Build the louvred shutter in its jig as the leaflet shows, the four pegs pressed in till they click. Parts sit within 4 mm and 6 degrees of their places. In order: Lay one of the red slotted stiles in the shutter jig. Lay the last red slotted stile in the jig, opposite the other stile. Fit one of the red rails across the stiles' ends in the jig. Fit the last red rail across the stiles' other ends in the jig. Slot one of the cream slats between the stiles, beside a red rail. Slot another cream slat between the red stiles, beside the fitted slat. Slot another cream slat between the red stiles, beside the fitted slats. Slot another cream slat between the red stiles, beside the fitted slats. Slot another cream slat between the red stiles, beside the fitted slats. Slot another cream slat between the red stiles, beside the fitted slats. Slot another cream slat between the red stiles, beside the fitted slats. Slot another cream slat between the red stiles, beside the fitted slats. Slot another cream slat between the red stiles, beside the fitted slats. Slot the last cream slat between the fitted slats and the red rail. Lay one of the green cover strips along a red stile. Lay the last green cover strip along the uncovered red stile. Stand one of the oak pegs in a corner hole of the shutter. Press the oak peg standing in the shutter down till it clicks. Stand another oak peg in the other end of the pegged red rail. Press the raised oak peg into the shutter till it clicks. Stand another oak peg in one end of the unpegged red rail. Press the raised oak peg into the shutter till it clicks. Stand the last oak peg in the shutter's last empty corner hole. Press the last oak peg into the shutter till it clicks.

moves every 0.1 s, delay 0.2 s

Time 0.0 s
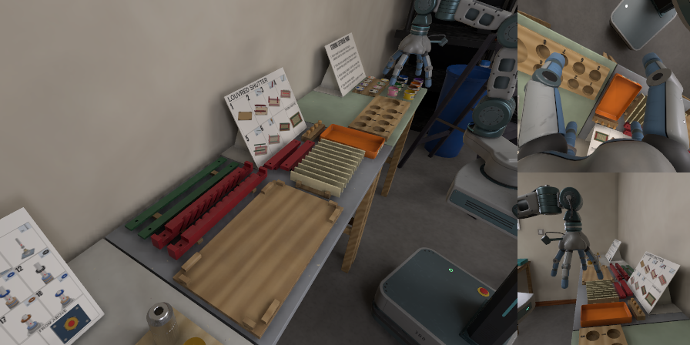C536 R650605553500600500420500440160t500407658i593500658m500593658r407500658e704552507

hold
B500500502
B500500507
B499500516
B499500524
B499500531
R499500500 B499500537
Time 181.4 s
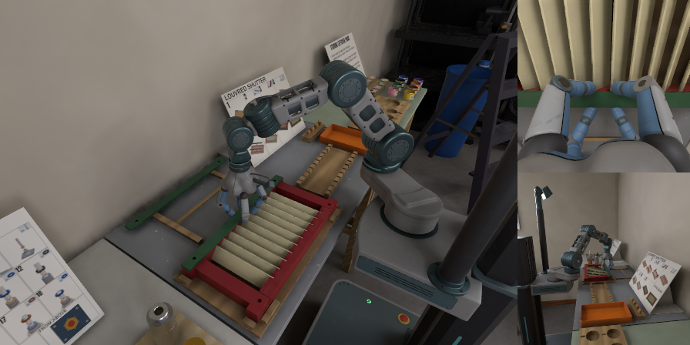C536 R489662419503600498402502481044t500468656i531500657m500531657r469500657e553570437

Rt500501500i498500500m500498500r502500500
Rt500498500i502500500m500501500r498500500
Rt500497500i503500500m500503500r497500500
Rt500493500i508500500m500507500r492500500
Rt500491501i510500500m500510500r490500500
Rt500493501i508500500m500508500r492500500
Rt500497500i503500500m500504500r496500500
R500499500r499500500
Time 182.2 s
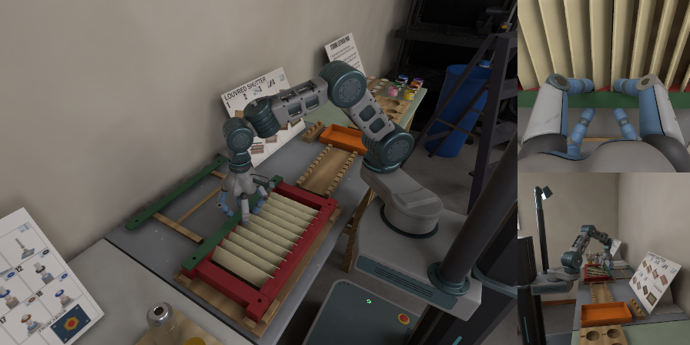C536 R489662420503600499402502481058t500461657i539500657m500538657r462500657e553570437

R500496500
R499492501
R496484504
R490479510500500501500
R482482518i501500500
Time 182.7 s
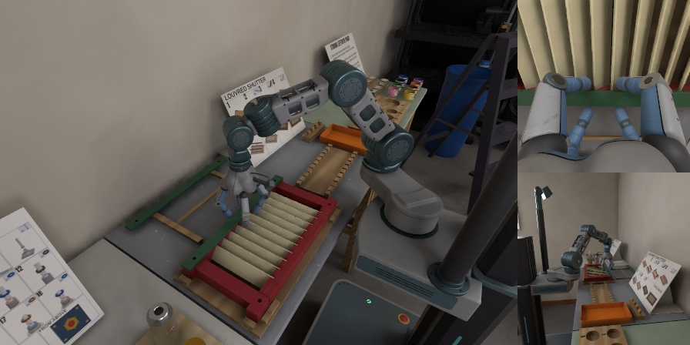C536 R489660420503600499402502481065t500458657i542500657m500542657r458500657e553570437

R474489525501500501500
R466495531502500502500
R463498534502500503500
R462500536
R461500537502500503500
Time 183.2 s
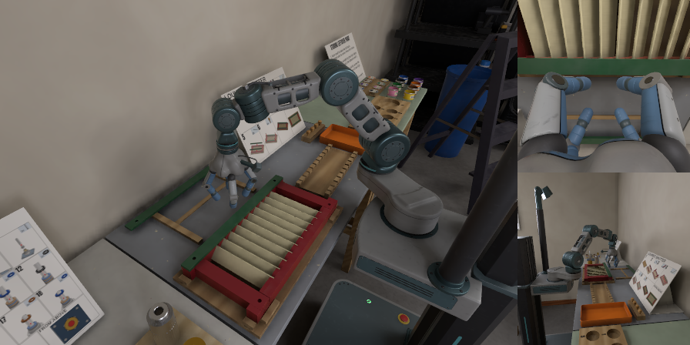C536 R478653431500600500402500481065t500458657i543500657m500542657r458500657e548571441

R461501536502500503500
R462500536502501503500e471524507
R462500536502501503500e468524505
R463502535502500503500e468522502
R465505531502500503500e469524500
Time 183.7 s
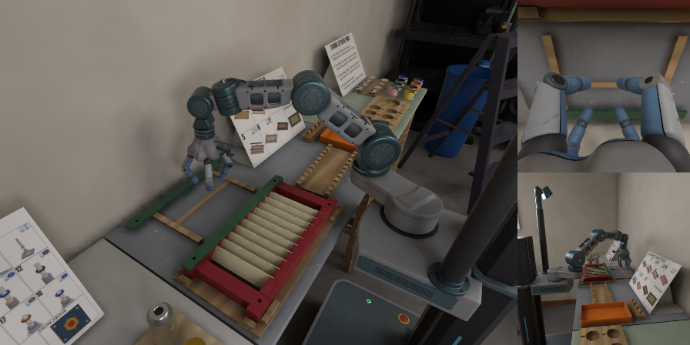C536 R459652451497600502402497481065t500458657i543500657m500542657r458500657e532581445

R470510526502500503500
R480517519
R488521511
R494522505
R497519502501501501500
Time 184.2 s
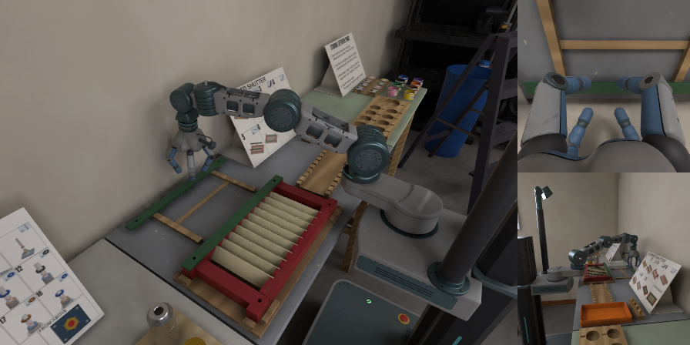C536 R443657467494600504402495481065t500458657i543500657m500542657r458500657e517594447

R499513500
R499506500
R500502501500500501500
hold
hold
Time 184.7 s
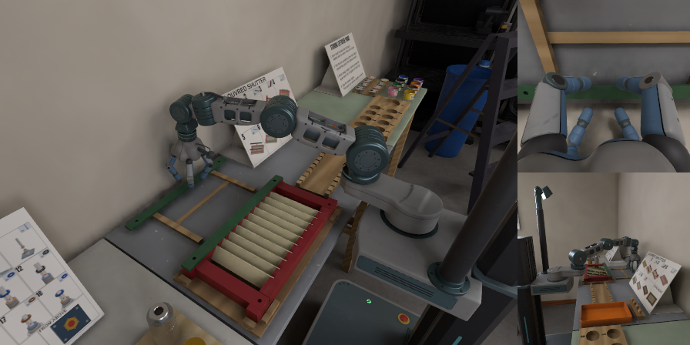C536 R441665468493600505402494482065t500458657i543500657m500542657r458500657e516598448

hold
hold
R500502500
R500506500
R500510499
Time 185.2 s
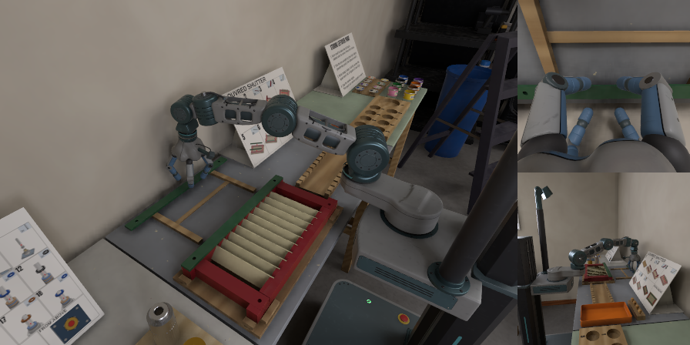C536 R441665468492600505402493481065t500458657i543500657m500542657r458500657e516597448

R500512499
R500509500
R500506500
hold
hold
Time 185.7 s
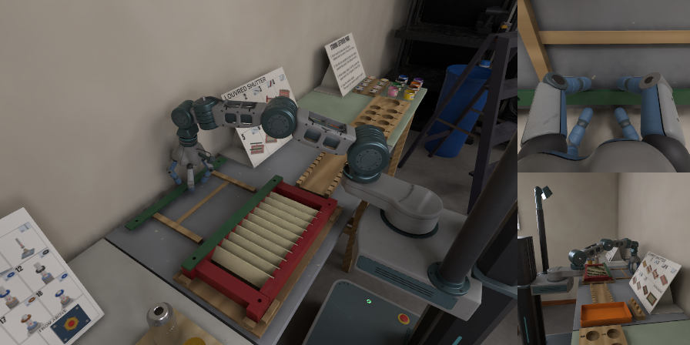C536 R441670468492600505402493481065t500458657i543500657m500542657r458500657e516599448

Rt500505500i494500500m500494500r506500500
Rt500511500i488500500m500488500r512500500
Rt500511500i488500500m500488500r512500500
Rt500501500i498500499m500498499r502500499
Rt500502499i494500498m500494498r506500498
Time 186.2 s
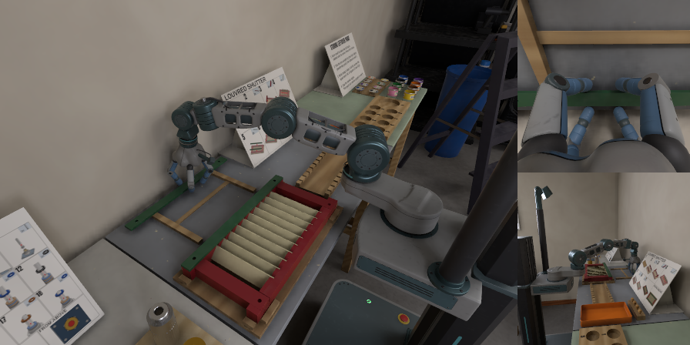C536 R441670468492600505402493481055t500463657i538500657m500537657r463500657e516599449

Rt500506498i489500496m500489496r511500496
Rt500508497i487500495m500487495r513500495
R500497500m500489496r511500496
R501492500
R501482500i489500496
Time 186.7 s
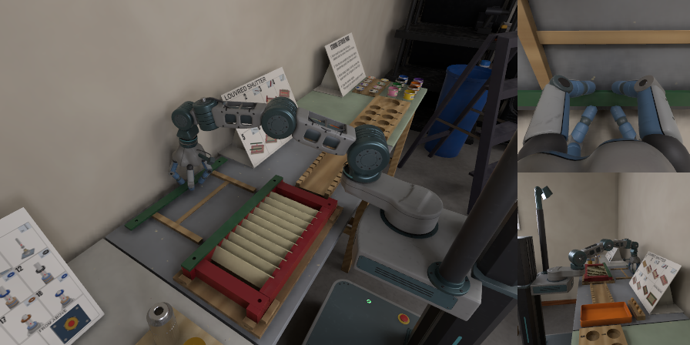C536 R441670468492600505402493481044t500468657i532500657m500531656r469500656e516599449

R503473499
R507469495e507485498
R515473490e514480499
R526482483e526475501
R535490476
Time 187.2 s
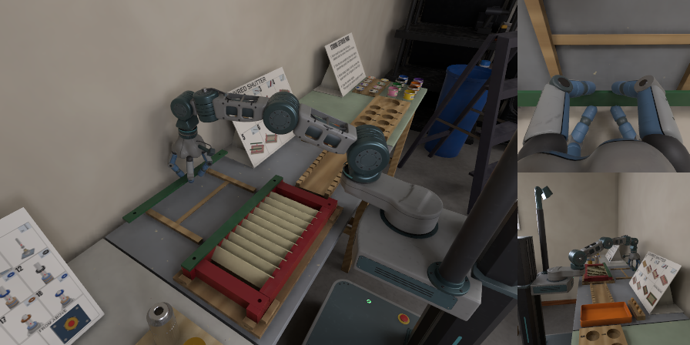C536 R443660467492600505402493481044t500468656i532500656m500531656r469500656e518594448

R541495472
R544498470
R545499468
R545499468
R545499469
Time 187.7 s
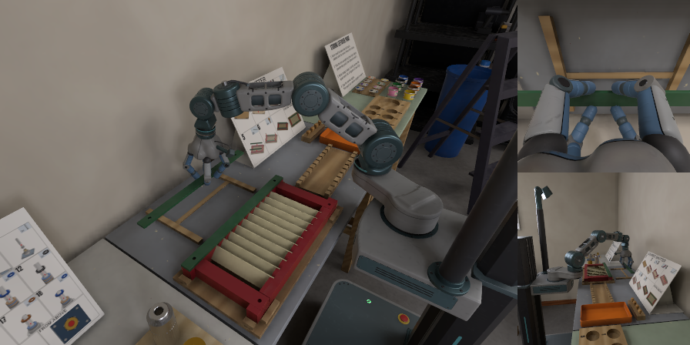C536 R460655454492599506402493481044t500468656i532500656m500531656r469500656e537579446

R545499469
R545499469
R545499469
R544499469e532490493
R544499469
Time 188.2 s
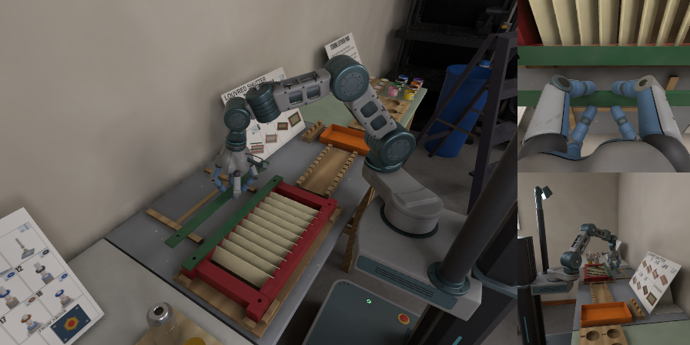C536 R484654436491599506402493482044t500468656i532500656m500531656r469500656e557567442

R545499469
R544500469
R544500469
R545499470
R544498470
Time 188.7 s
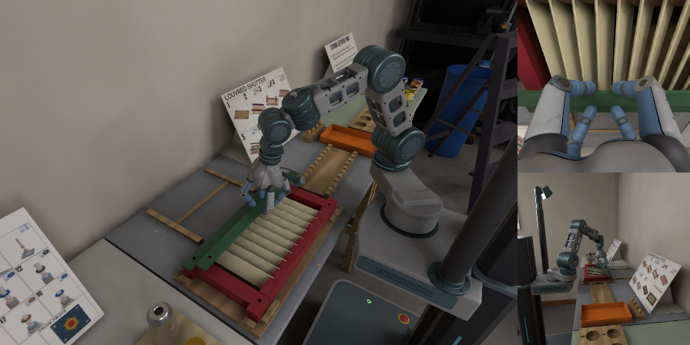C536 R507654419492599506402493482044t500468656i532500656m500531656r469500656e575561437

R542499470
R537500473e511492501
R531502478e503492502
R520506485e498495501
R513509491e495498498
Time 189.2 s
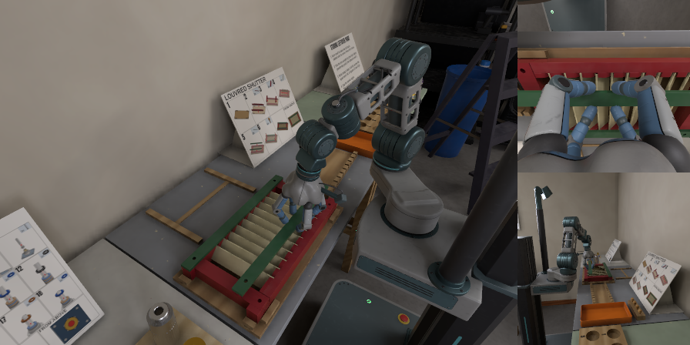C536 R529654402491599506402493482044t500468656i532500656m500531656r469500656e586556436

R506508496500500499500e494499498
R501505499e495499499
R500502500
R500501500
hold
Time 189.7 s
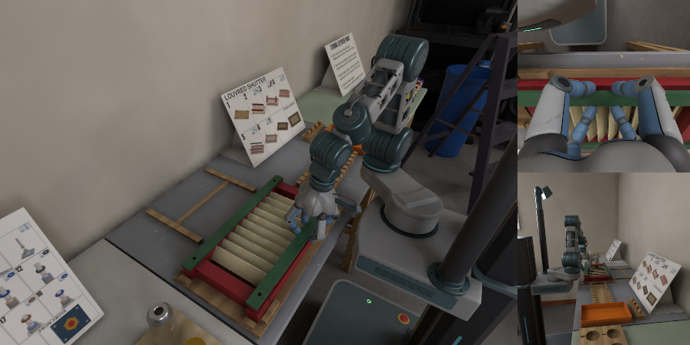C536 R535657397492600506402494482044t500468656i532500656m500531656r469500656e585554436

hold
hold
R500501500
R500503500
R499505500500499501500
R499505500
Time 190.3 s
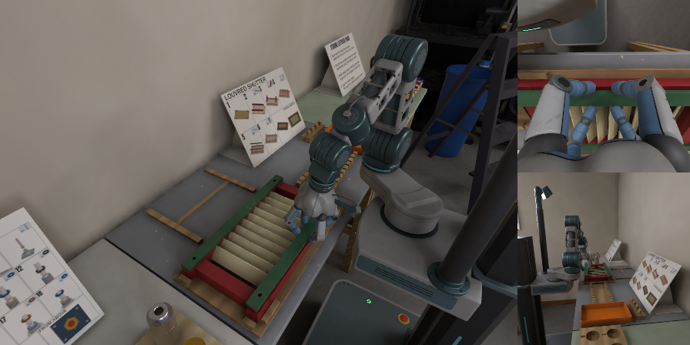C536 R535658397493600506402494482044t500468656i532500656m500531656r469500656e584554435

R500505500
R500506500
R500506500
R500504500
Ri489499496m501489496r510499496
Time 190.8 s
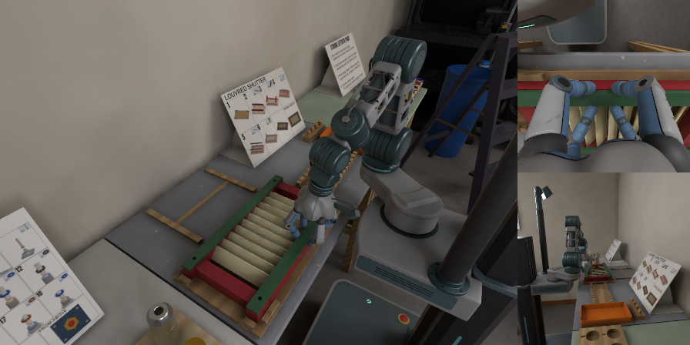C536 R535661397492599506402493481044t500468656i532500656m500531656r469500656e583554434

hold
hold
R500500500
hold
hold
hold
R500500500
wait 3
Rt500504499i492499497m501492497r507499497
Rt500501499i498500499m500498499r502500499
Rt500499500i501500500m500501500r499500500
Rt500497500i503500500m500503500r497500500
Rt500495500i506500500m500506500r494500500
Rt500490501i510500501m500510501r490500501
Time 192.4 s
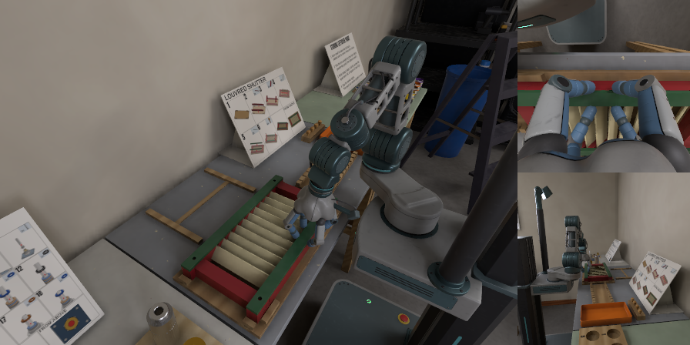C536 R535661397492600505402493481047t500467656i533500656m500532657r468500656e583555434

Rt500492501m500509501r491500501
Rt500496501i505500501m500505501
Rm500502500r498500500
R500498500
R500494502t500506500i493500500m500493500r507500500
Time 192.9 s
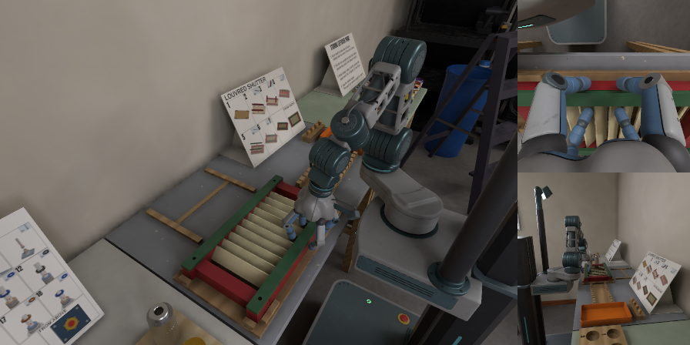C536 R535661397492599505402493481066t500457657i542500657m500542658r458500657e583555434

R501486506t500511500i488500500m500488500r511500500
R502480513t500512500i488500500m500488500r511500500
R503483525t500511500i488500500m500489500r511500500
R503488536t500502499i496500499m500496499r504500499
R505494545500500499500t500505498i491500497m500491497r509500497
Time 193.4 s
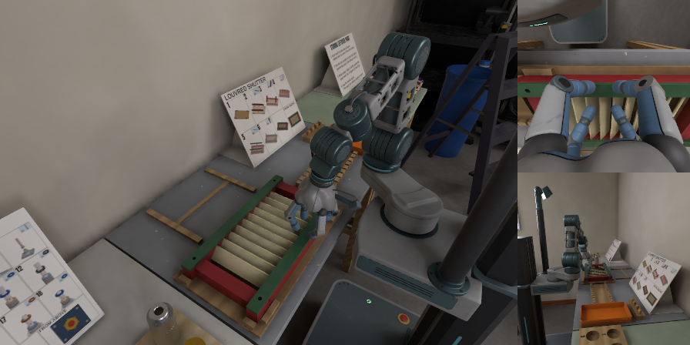C536 R536655401491599505402493481043t500469657i532500658m500531657r468500657e587553438

R505498550t500501500i498500500m500498500r501500500
R505500552499500499500t500504499i494500498m500494498r505500498
R505500553t500506498i491500497m500492497r508500497
R506500553500500499500t500499500i500500501m500500501r499500500
R506500552t500501500i498500499m500498499r502500500
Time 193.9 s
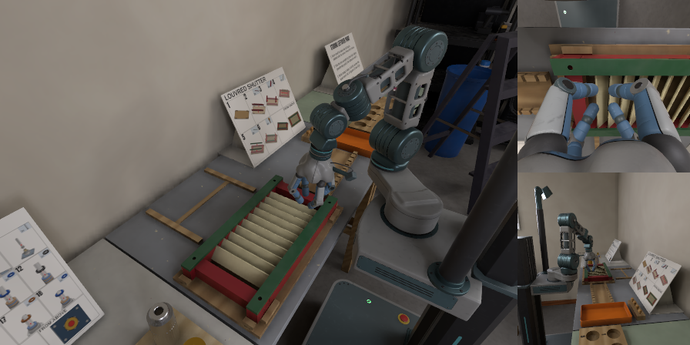C536 R539653426493600503402493481030t500475656i523500656m500523656r475500655e600552448

R505500552501501499500t500497502i503500502m500503502r496500503
R505500552501501499500t500502500i496500499m500497499r503500500
R505500552500500499500t500497501i504500502m500504502r496500502
R506500553500500499500t500501500i499500500m500498500r502500500
R506499553t500499501i505500502m500504502r498500502
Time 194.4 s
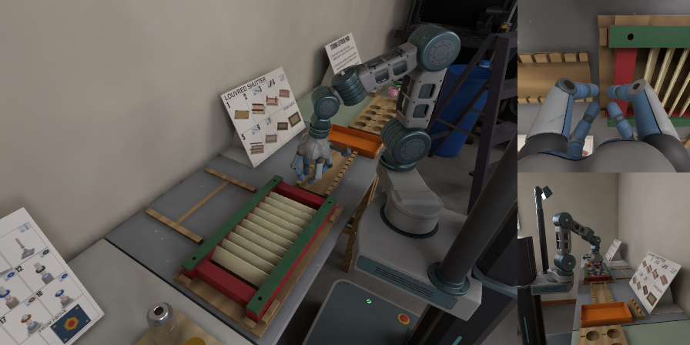C536 R543653454494600503402495481026t500476656i520500656m500521655r477500656e609552450

R505500552500501499500r499500501
R505500552
R505500552501500499500
R506500552501500499500m500501500
R505500552
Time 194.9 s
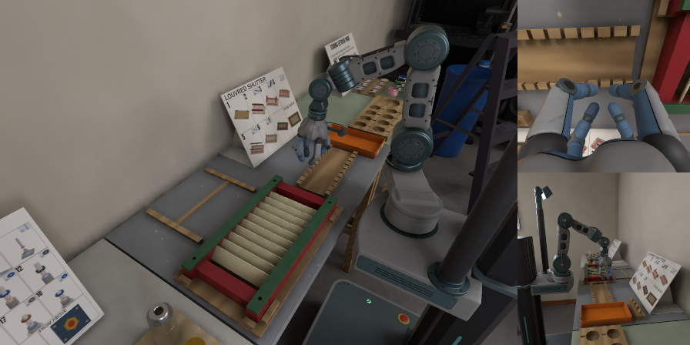C536 R548653482496600501402496481031t500474657i525500657m500524657r475500657e608552453

R505500553500500499500e490509522
R505500552
R505500552
R505499552501501499500
R505500552
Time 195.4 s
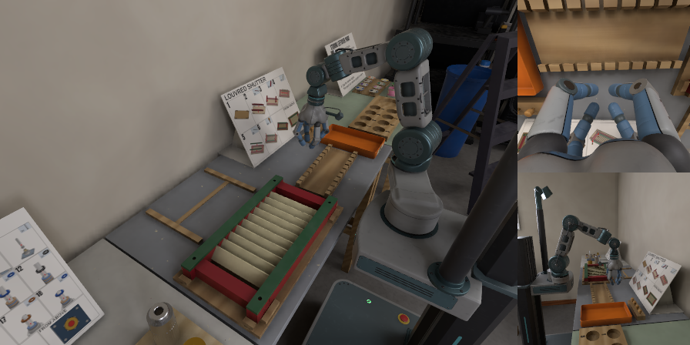C536 R552653510498600500402498481032t500474657i525500658m500525657r475500657e602556464

R505500552501500499500
R504500551
R504501548500500499500
R503504540
R503508531
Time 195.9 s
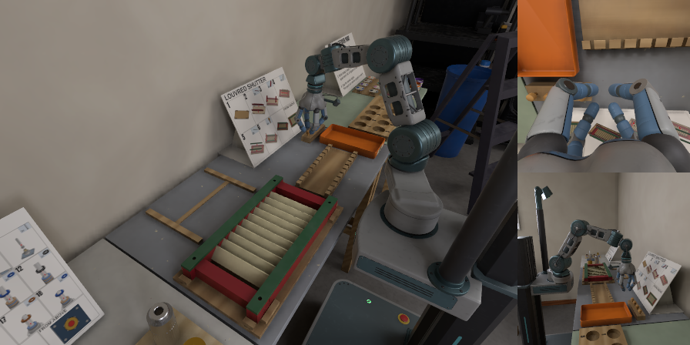C536 R556653538499600500402499481032t500474657i525500658m500525657r475500657e596563480

R501513518
R500515509
R500511503
R500506501
hold
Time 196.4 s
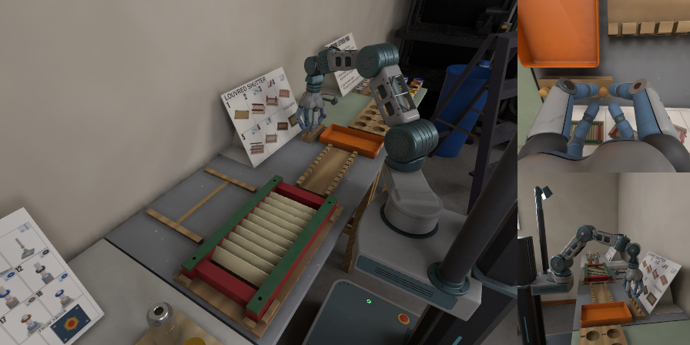C536 R558658550500600500402500481032t500474657i525500658m500525657r475500657e592571490

hold
hold
R500500500
R500502500
R500505500
R500509499
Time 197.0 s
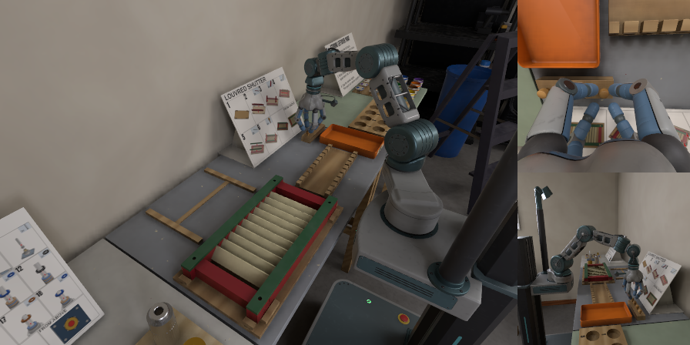C536 R558659550500600500402500481032t500474657i525500658m500525657r475500657e592571490

R500511500
R500509500
R500505500
R500501500500501500500
R500500500
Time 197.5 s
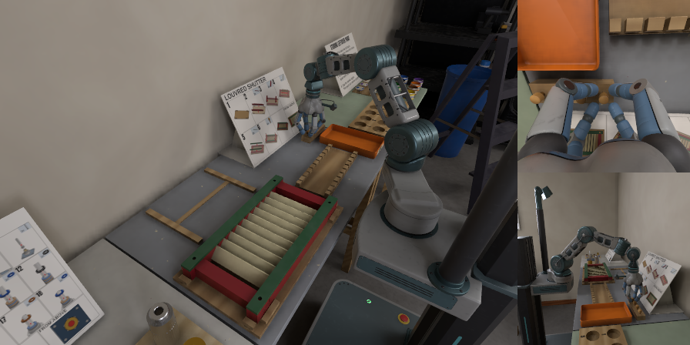C536 R558664550500600500402500481032t500474657i525500658m500525657r475500657e592573491

R500500500500500500500
Rt500505500i494500500m500494500r506500500
Rt500512500i488500500m500488500r512500500
Rt500512500
Rt500506498i490500496m500491496r510500496
Rt500512492i479500487m500479487r521500487
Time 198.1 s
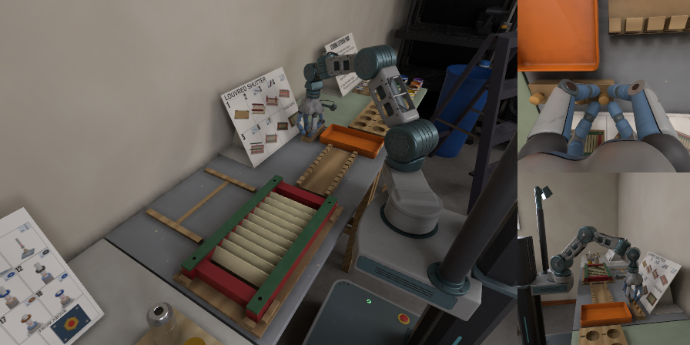C536 R558664550500600500402500482022t500479657i520500658m500520658r480500658e591573491

Rt500520486i468500477m500468477r532500477
Rt500520487i467500477m500468478r533500477
R500497500t500520487i466500475m500467476r533500475
R500492500t500520487r534500475
R500481500e504497497
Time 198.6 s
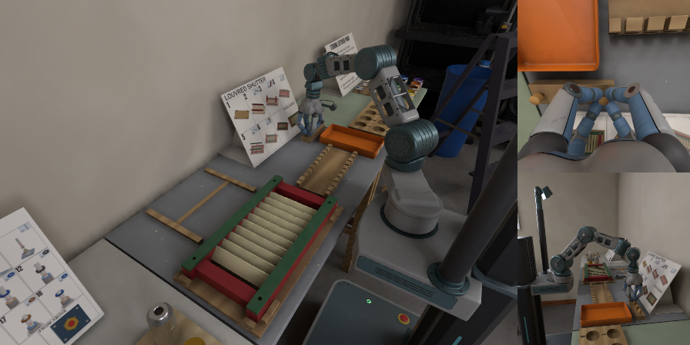C536 R558664550500600500402500482011t500485656i515500657m500515656r485500657e591573491

R499472499e505494494
R498467494e504491491
R495469488
R491477477
R486487466
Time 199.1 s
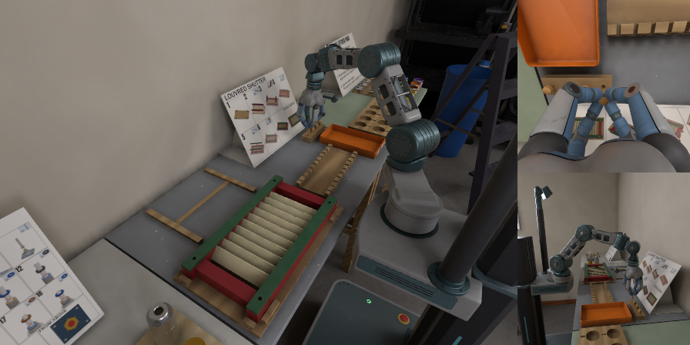C536 R557653549500600500402500482011t500485655i515500657m500515656r485500656e593570489

R482494457
R480497452
R480498451
R480499451
R480499450
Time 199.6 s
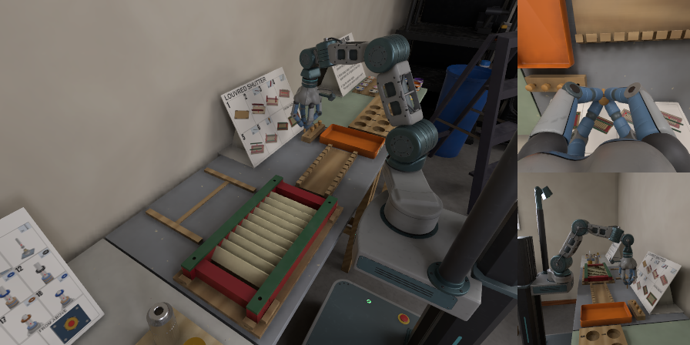C536 R549646531500600501402500482011t500485655i515500657m500515656r485500656e593562477

R479499450
R479499450
R479499450
R480498450
R480498450
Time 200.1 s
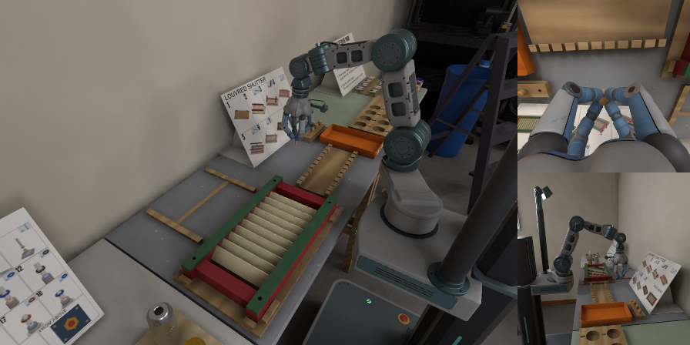C536 R537646505500600501402500482011t500485655i515500657m500515656r485500656e592557464

R480499451t500519488m500466475
R480499451e493500490
R480499451
R481499453
R482501459
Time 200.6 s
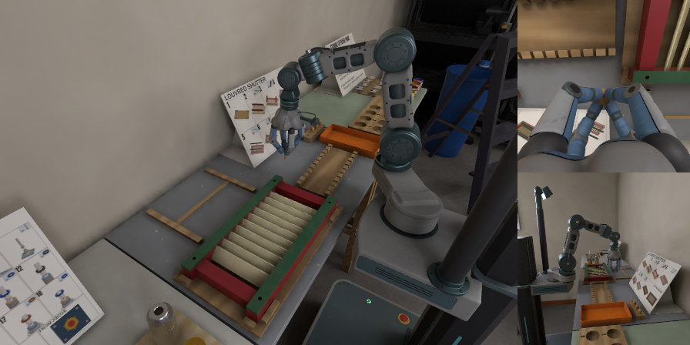C536 R525645478500600501402500482011t500485655i515500657m500515656r485500656e589555456

R486503467
R492508478
R495511487
R497510495
R499506499
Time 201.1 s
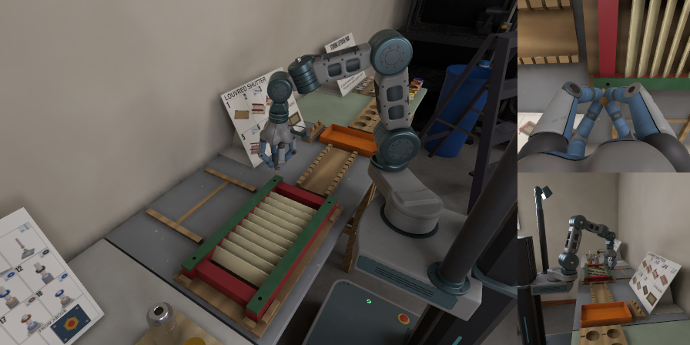C536 R516646459500600501402500482011t500485655i515500657m500515656r485500656e583555452

hold
R501501500
hold
R500500500
hold
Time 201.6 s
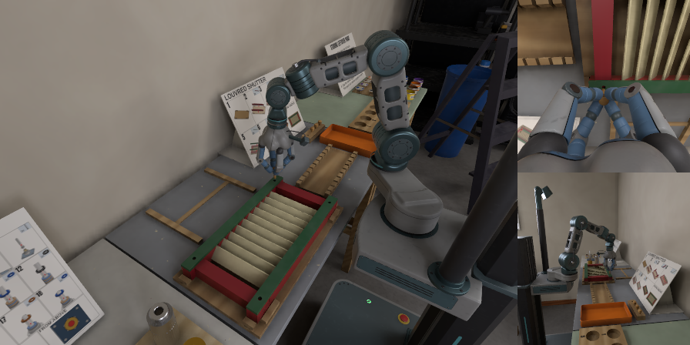C536 R515649458500600500402500482011t500485655i515500657m500515656r485500656e581555452

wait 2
R500502500
R500505501t500519489i465500474
R500506501499500500500
R500505501
R500505500
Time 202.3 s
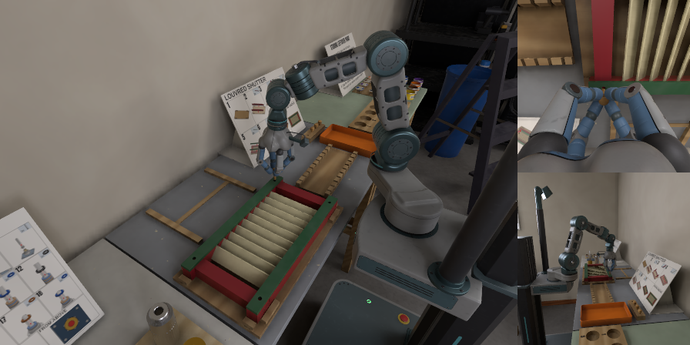C536 R515651458500600500402500482011t500485655i515500657m500515656r485500656e581556452

R500505500
R500505500
R500505500
R500505500
R500505500
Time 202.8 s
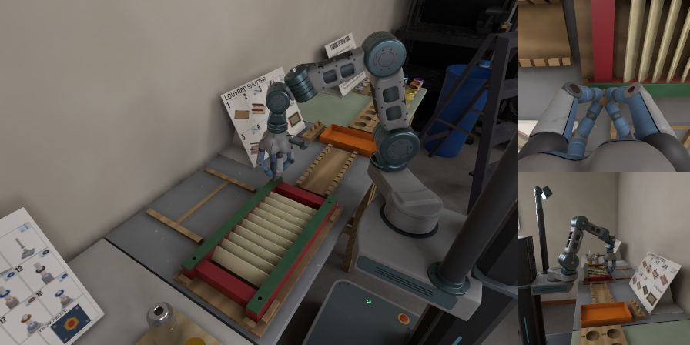C536 R515653458500600499402500482011t500485655i515500657m500515656r485500656e580556452

R500505500
R500505500
hold
hold
R500501500t500517490i467500475m500468476r533500476
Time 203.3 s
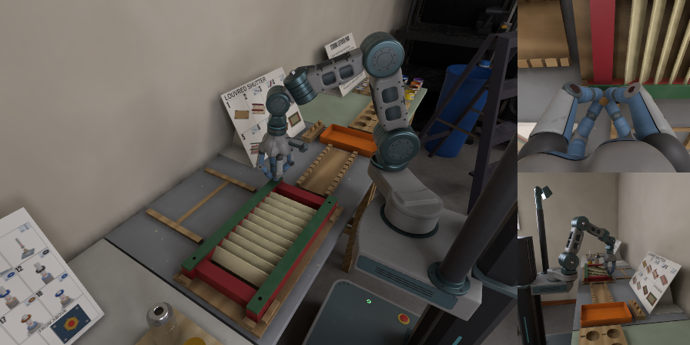C536 R515655458500600499402500482011t500485655i515500657m500515656r485500656e579556452

Rt500509496i483500490m500483491r517500491
Rt500499500i501500500m500501500r499500500
Rt500498500i502500500m500502500r498500500
Rt500496500i504500500m500504500r496500500
Rt500492500i509500500m500508500r491500500
R500500500t500490501i510500500m500509500r490500500
Rt500494501i507500500r493500500
Rt500498501i503500500r497500500
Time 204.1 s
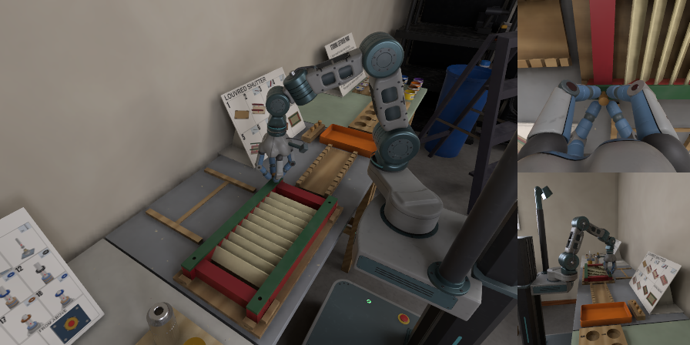C536 R515656458500600499402500482025t500478656i522500657m500522657r478500657e579557452

Rm500501501
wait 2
R500499500
R500496500
R501491500m500498499
R501489500t500511500i489500500m500487499r511500500
R501490500m500488500
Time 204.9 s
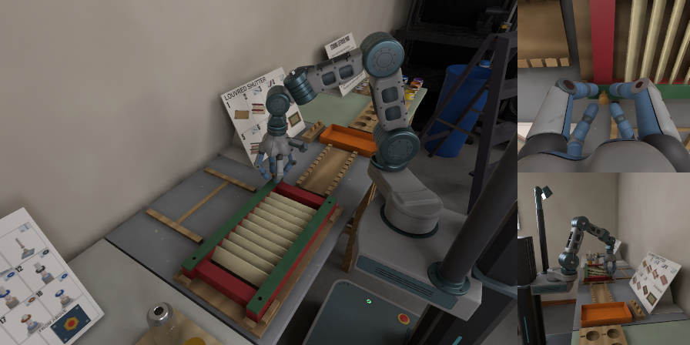C536 R515655458500600499402500482034t500474657i527500657m500527658r473500657e579556452

R500493500t500511500i489500500m500489500r511500500
Rt500503499i495500498m500495498r505500498
Rt500511494i483500491m500483491r517500491
Rt500504498i494500497m500494497r506500497
R500501500t500511495i484500492m500484491r516500492
